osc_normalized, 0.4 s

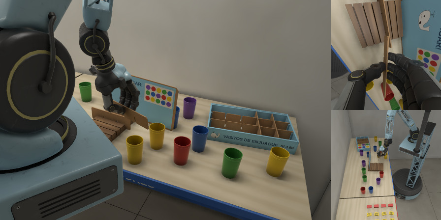R 398 330 151, 35 8 -93, 91 22 36, 0, tips 0 -12 175, 30 10 178, 0 10 177, -30 10 178. Base. Camera 47 -386 584, 53 70 -49, 82 -58 5

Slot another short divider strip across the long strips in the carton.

[0.366, -0.451, 0.076, 0.000, 0.065, -0.321, 1.00, 0.000, 0.000, 0.000, 0.000, 0.000, 0.000, 0.000, 0.000, 0.000, 0.000, 0.000, 0.000, 0.000, 0.000, 0.000]
